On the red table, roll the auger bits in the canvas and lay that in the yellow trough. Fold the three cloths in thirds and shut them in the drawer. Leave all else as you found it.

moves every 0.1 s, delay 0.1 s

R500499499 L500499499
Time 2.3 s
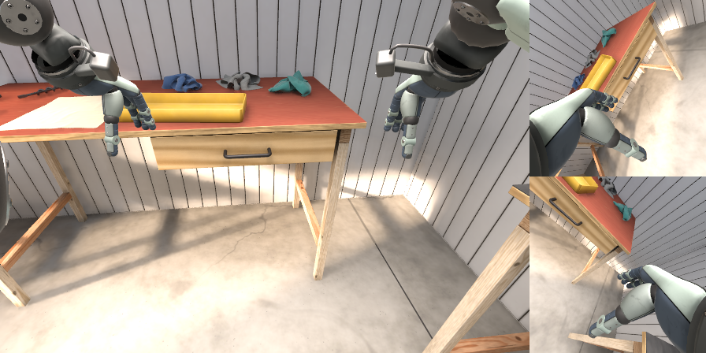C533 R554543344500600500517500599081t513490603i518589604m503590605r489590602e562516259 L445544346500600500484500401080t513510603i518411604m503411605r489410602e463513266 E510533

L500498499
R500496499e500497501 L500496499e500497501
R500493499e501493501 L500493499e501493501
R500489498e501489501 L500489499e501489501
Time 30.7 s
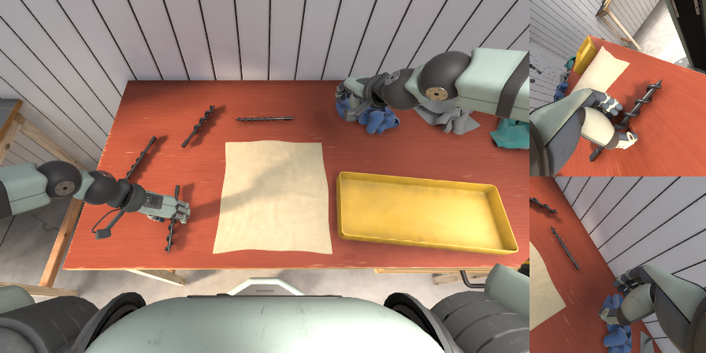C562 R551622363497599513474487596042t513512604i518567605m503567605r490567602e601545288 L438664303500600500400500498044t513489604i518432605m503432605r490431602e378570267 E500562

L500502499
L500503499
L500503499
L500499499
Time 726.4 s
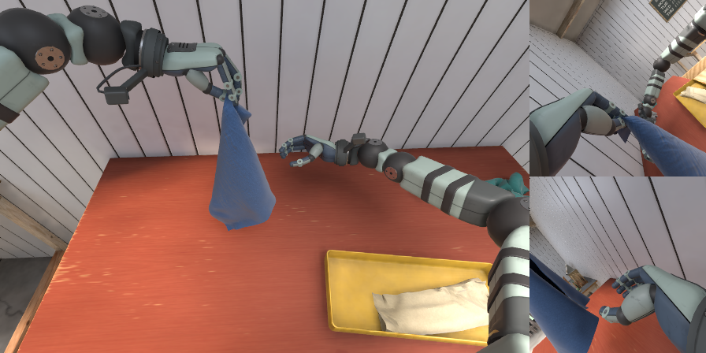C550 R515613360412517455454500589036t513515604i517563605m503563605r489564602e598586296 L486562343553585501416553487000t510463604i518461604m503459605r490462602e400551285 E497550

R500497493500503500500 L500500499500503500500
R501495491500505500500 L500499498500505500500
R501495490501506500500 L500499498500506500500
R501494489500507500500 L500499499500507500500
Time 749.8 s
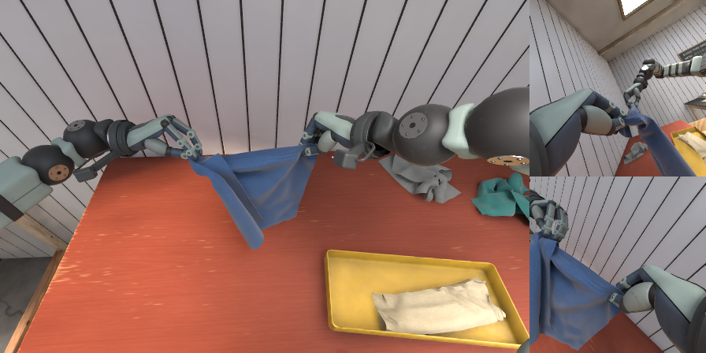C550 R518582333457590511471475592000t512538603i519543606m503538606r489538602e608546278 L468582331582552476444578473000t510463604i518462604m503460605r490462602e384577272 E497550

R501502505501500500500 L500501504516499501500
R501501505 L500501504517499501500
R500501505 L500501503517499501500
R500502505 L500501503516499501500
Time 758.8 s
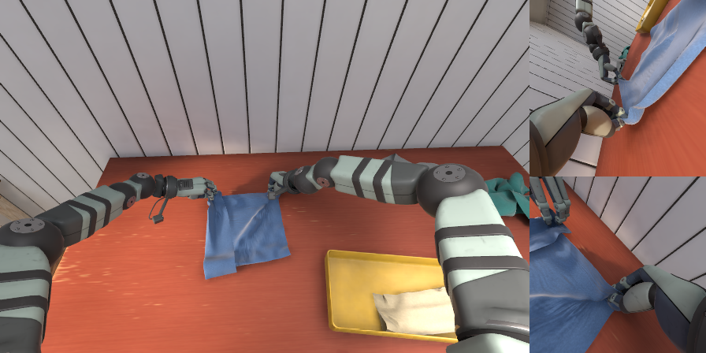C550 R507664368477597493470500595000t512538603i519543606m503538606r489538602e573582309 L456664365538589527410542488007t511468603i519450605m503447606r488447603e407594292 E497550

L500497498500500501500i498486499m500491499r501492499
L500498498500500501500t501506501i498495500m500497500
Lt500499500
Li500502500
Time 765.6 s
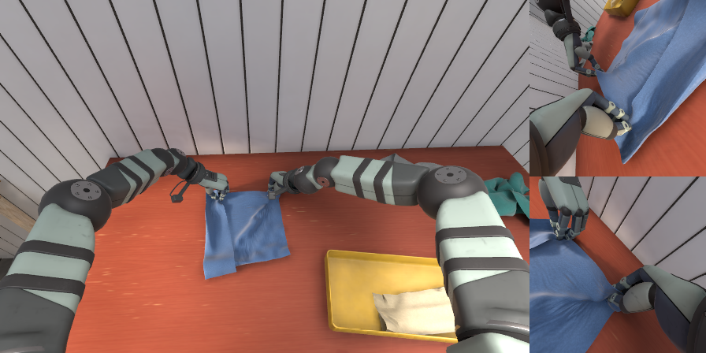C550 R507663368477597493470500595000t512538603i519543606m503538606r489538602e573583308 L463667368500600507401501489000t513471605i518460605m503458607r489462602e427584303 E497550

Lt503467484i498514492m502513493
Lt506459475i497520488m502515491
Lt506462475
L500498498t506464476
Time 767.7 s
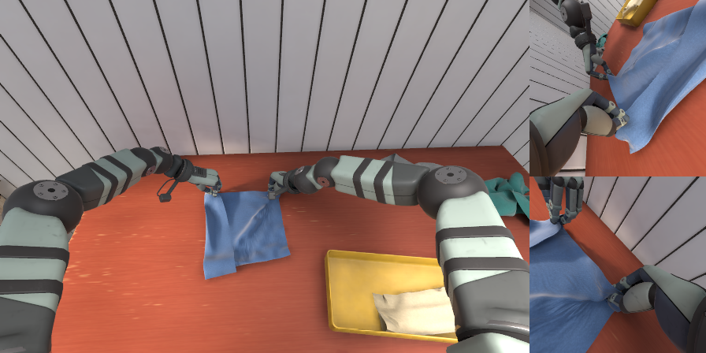C550 R507663368477597493470500595000t512538603i519543606m503538606r489538602e573583308 L458661367511599509402512486000t512461602i518460605m503459606r489462602e417582299 E497550

L491496497501500496500
L491496497502500496500
L491496497502499497500
L491496498501499497500
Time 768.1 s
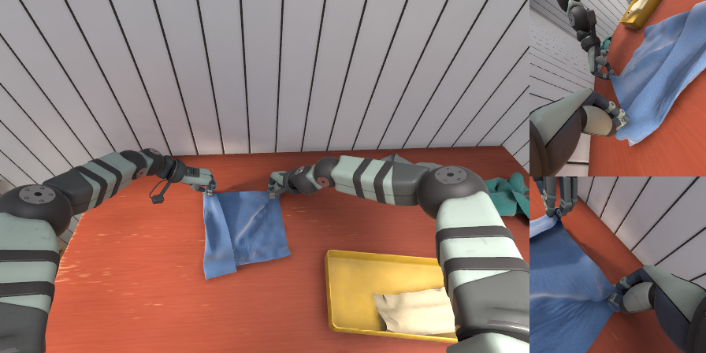C550 R507663368477597493470500595000t512538603i519543606m503538606r489538602e573583308 L455660366516598511403517486000t512461602i518460605m503459606r489462602e413582298 E497550

L491496498501499497500
L491496497502500497500
L491496497502500497500
L492496497501499497500
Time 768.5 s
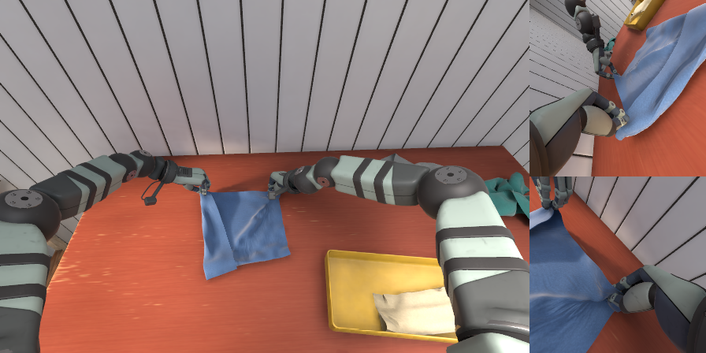C550 R507663368477597493470500595000t512538603i519543606m503538606r489538602e573583308 L451658366520597513404522485000t512461602i518460605m503459606r489462602e409583296 E497550

L492496498501499497500
L495498498
hold
hold
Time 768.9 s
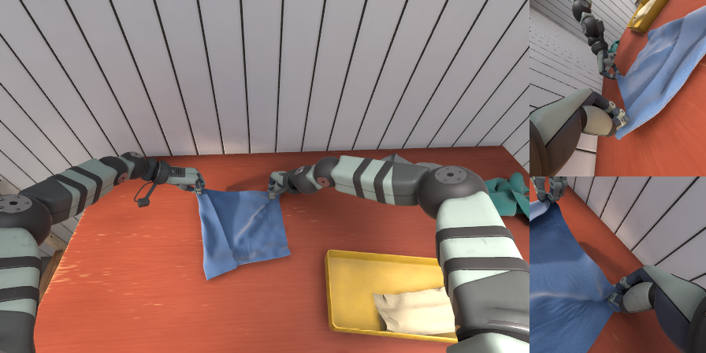C550 R507663368477597493470500595000t512538603i519543606m503538606r489538602e573583308 L448658366523596514404525485000t512461602i518460605m503459606r489462602e408583295 E497550

hold
hold
L501498498
hold
L501498498
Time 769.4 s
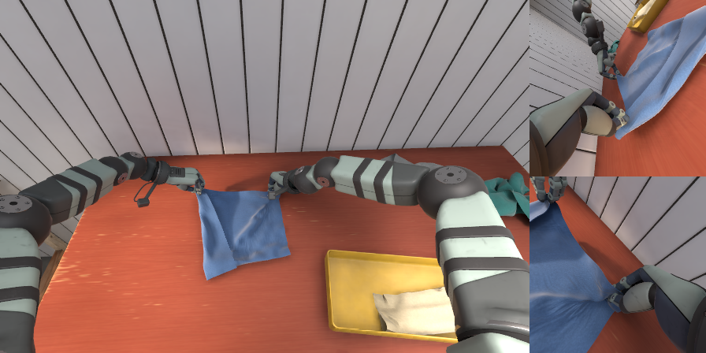C550 R507663368477597493470500595000t512538603i519543606m503538606r489538602e573583308 L448657366523596514404525485000t512461602i518460605m503459606r489462602e408583295 E497550

hold
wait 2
R500493498501500500500 L496496497500499499500
R500486496 L491492495499499498500
R501479493502500501500 L487486492498498497500
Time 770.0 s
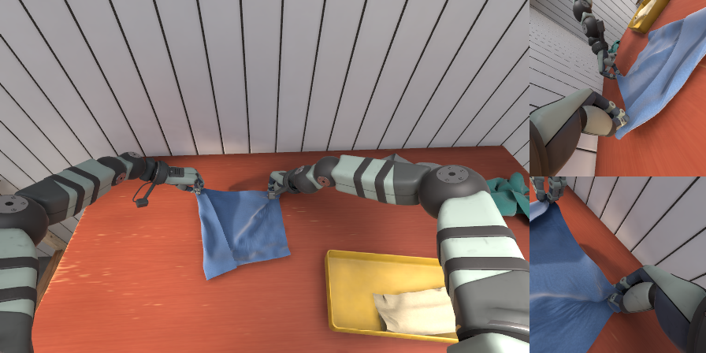C550 R507661367477597494470499595000t512538603i519543606m503538606r489538602e574581308 L446656365524596514405526484000t512461602i518460605m503459606r489462602e406582293 E497550

R501475490502500501500 L488482489497497497500
R501474488502500501500 L491478487497497498500
R501473487502500502500 L496476486497498498500
R502474486501500502500 L499475486497498499500e486489490
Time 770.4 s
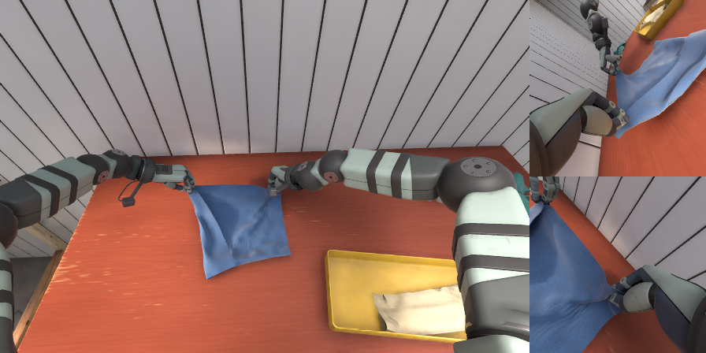C550 R507651364475597497470495595000t512538603i519543606m503538606r489538602e580575307 L443648361527596511407529479000t512461602i518460605m503459606r489462602e399577289 E497550

R502475486501500502500 L501476485496498499500e488488490
R502475486501500502500 L501476486496498499500e490486491
R502475485501500502500 L501476485496499499500e492487491
R502475485501500502500 L501476485497499499500
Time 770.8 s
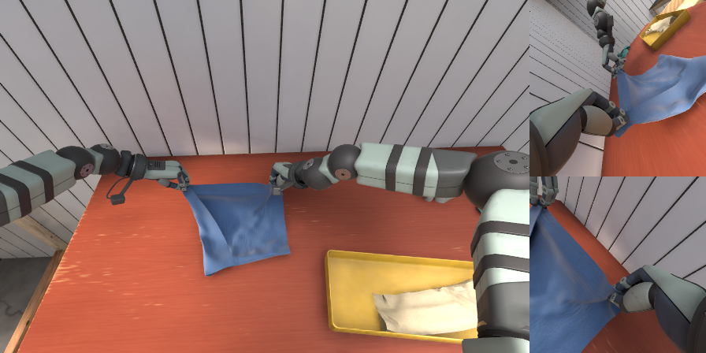C550 R507641358472596498470493595000t512538603i519543606m503538606r489538602e585569304 L443639355528596506408529475000t512461602i518460605m503459606r489462602e394571284 E497550

R502475485501500502500 L501476486497498499500
R502475485501500502500 L501476486497498500500
R502475485501499502500 L501475486497498500500
R502475486e508492494 L501476486496498499500
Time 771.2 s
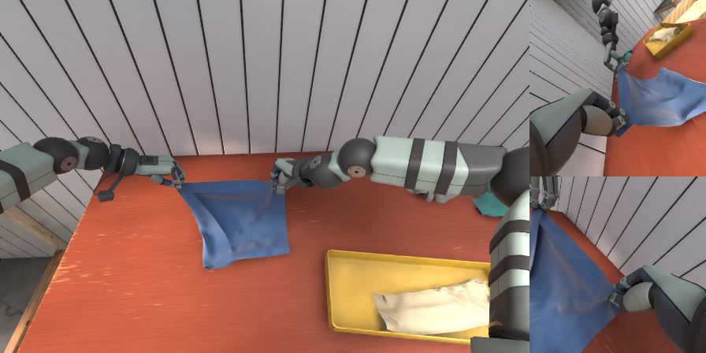C550 R508631352469595500470491595000t512538603i519543606m503538606r489538602e590564301 L443629349529596503409529471000t512460602i518460605m503459607r489462602e389566278 E497550

R502475486501500502500e509492493 L501476486496498499500
R502475486501500502500 L500476487497498499500
R502474487501500502500 L501475488497498499500
R501474487501500502500 L501475488496498500500
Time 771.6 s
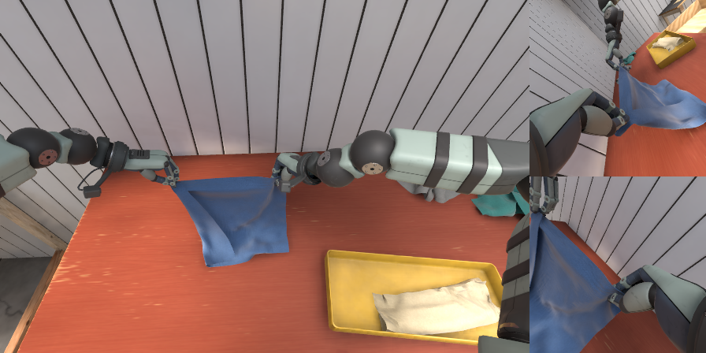C550 R508620347467594501470488595000t512538603i519543606m503538606r489538602e593560298 L443619344531595499410529467000t512460602i518460605m503459607r489462602e386562273 E497550

R501474487 L501475487496499500500
R502474487501499502500 L501475487497499500500
R502474488 L501475488497498499500
R501474488501500502500 L501475488496498499500
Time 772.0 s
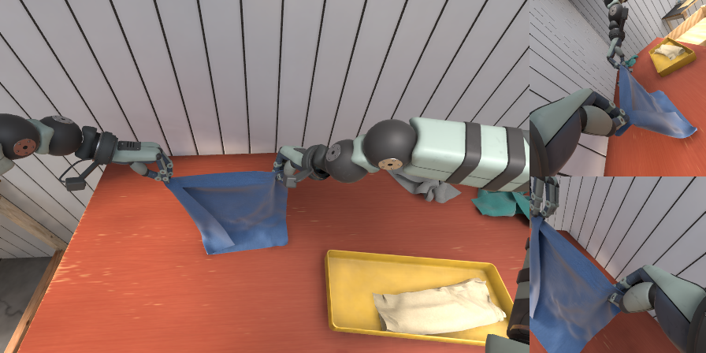C550 R508610342464593502470486594000t512538603i519543606m503538606r489538602e596554294 L444609340531595495411527463000t512460602i518460605m503459607r489462602e384558269 E497550

R501473488501500502500 L501475488496498500500
R501474487501500502500 L501475488497498500500e498496494
R502474487501500502500 L501475488497498500500
R501476488e504494494 L500477489496498499500
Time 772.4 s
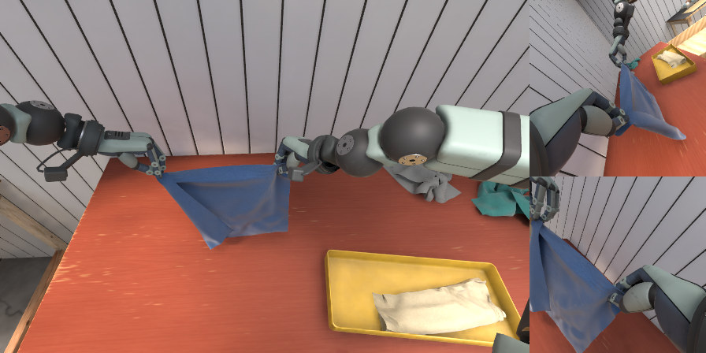C550 R508599338462592504471484594000t512538603i519543606m503538606r489538602e598549291 L444599335532594492412526459000t512460602i518460605m503459607r489462602e383556265 E497550

R501478490501499502500e504495494 L501479490
R501484492e503495495 L501484492498499500500
R501488494e502495496 L501488494498499500500
R501493496 L501494496
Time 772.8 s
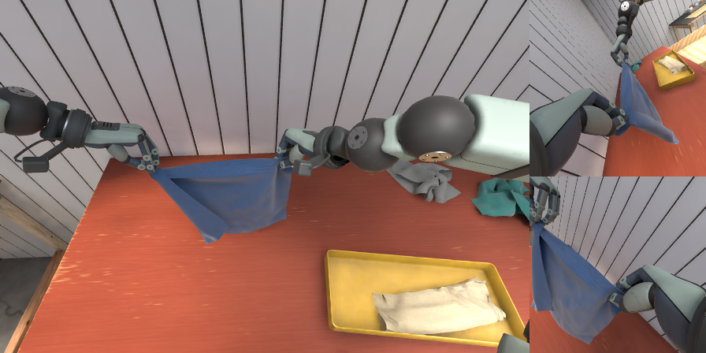C550 R508592335460592504470483594000t512538603i519543606m503538606r489538602e599546288 L444592332533594489413525457000t512460602i518461605m503458607r489462602e382554263 E497550

hold
L500499499
hold
hold
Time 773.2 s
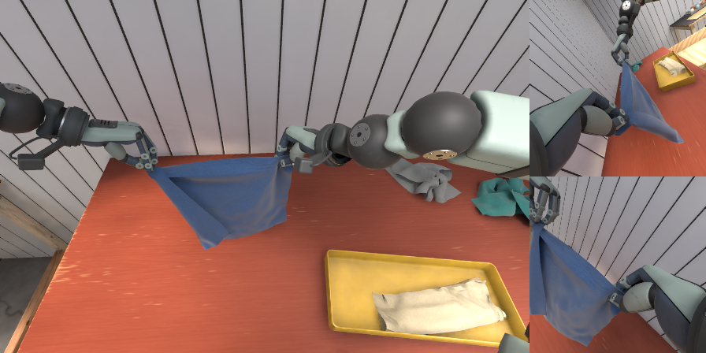C550 R508591334460592504470483594000t512538603i519543606m503538606r489538602e599546288 L444591332533594488414525456000t512460602i518461605m503458607r489462602e383554263 E497550

hold
hold
hold
hold
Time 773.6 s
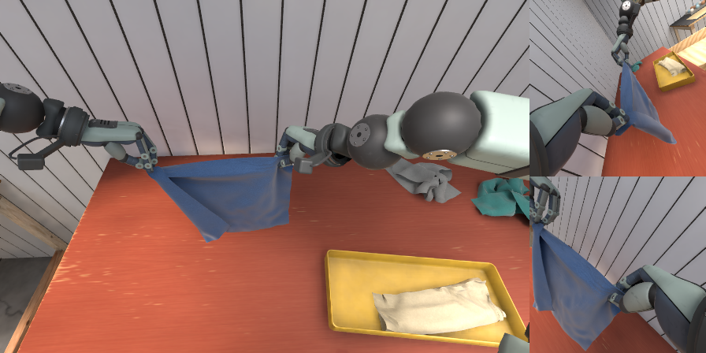C550 R508591334460592504470483594000t512538603i519543606m503538606r489538602e599546288 L444591332533594488414525456000t512460602i518461605m503458607r489462602e383554263 E497550

hold
hold
hold
hold
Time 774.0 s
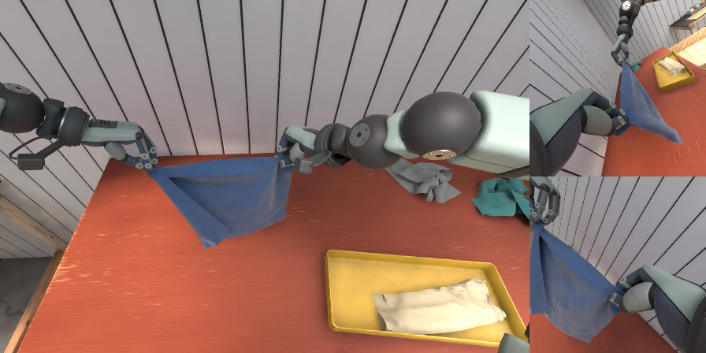C550 R508591334460592504470483594000t512538603i519543606m503538606r489538602e599546288 L444591332533594488414525456000t512460602i518461605m503458607r489462602e383554263 E497550

hold
hold
hold
hold
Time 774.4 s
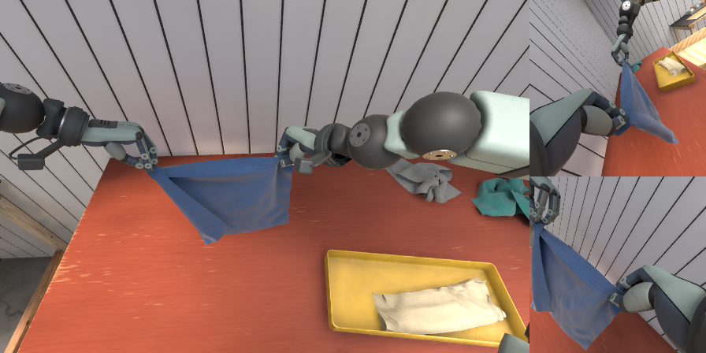C550 R508591334460592504470483594000t512538603i519543606m503538606r489538602e599546288 L444591332533594488414525456000t512460602i518461605m503458607r489462602e383554263 E497550

hold
hold
hold
hold
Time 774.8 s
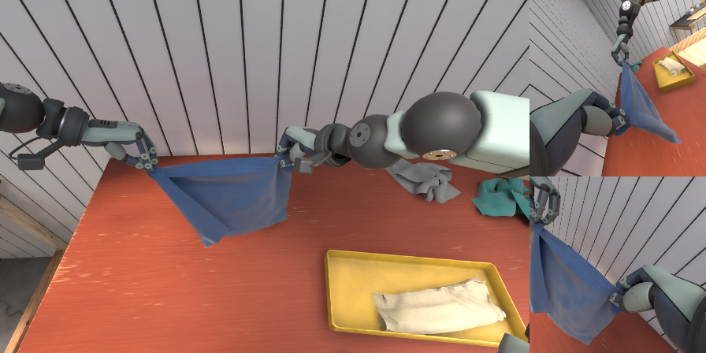C550 R508591334460592504470483594000t512538603i519543606m503538606r489538602e599546288 L444591332533594488414525456000t512460602i518461605m503458607r489462602e383554263 E497550

hold
hold
hold
hold
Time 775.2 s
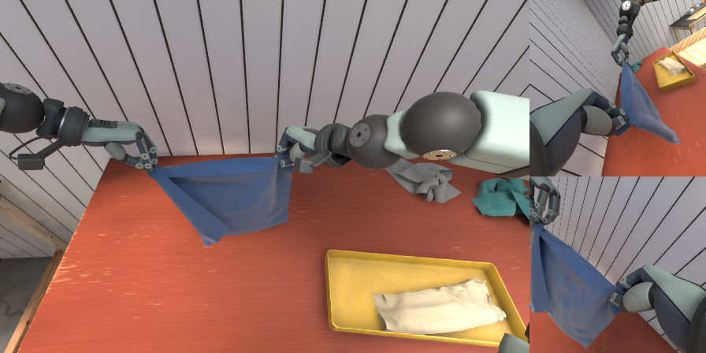C550 R508591334460592504470483594000t512538603i519543606m503538606r489538602e599546288 L444591332533594488414525456000t512460602i518461605m503458607r489462602e383554263 E497550

hold
hold
R495500498 L495500498502501500500
R487501497500499501500 L488501497503501500500
R479502496 L479502496503501500500
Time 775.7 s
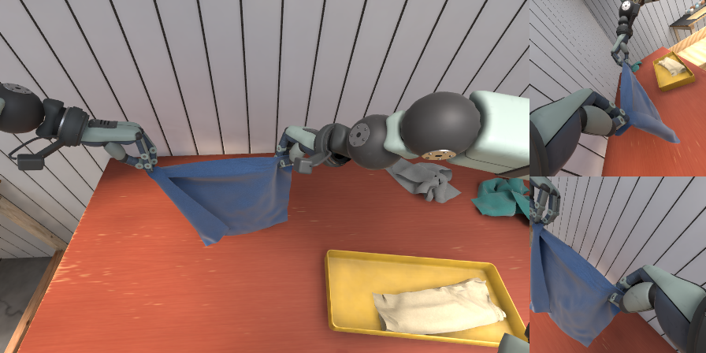C550 R507592334460592504470483594000t512538603i519543606m503538606r489538602e597545289 L442592332533594489413526457000t512460602i518461605m503458607r489462602e381554262 E497550

R474503495499498500500 L474502495504502500500
R472503495 L472502495505502500500
R472502495499498500500 L472503495505502500500
R473502495499498500500 L472502495504502500500
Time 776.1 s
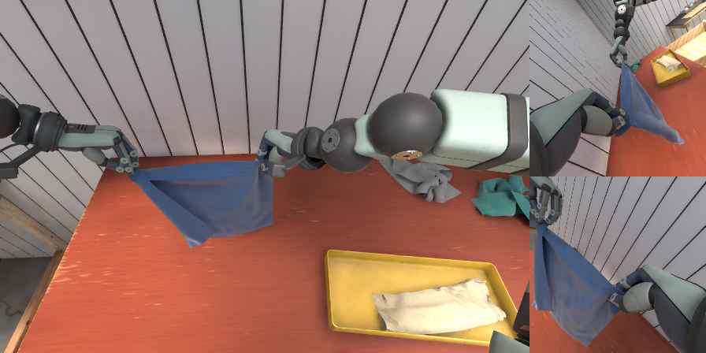C550 R496593333460592502468484593000t512538603i519543606m503538606r489538602e588542295 L432593330533594494412528461000t512460602i518461605m503458607r489462602e380555258 E497550

R474502495499497500500e475500513 L474502496504503500500
R474503495 L474502496505503501500
R475504496500498500500 L474504496505502501500
R479509498500498500500 L479508497504502500500
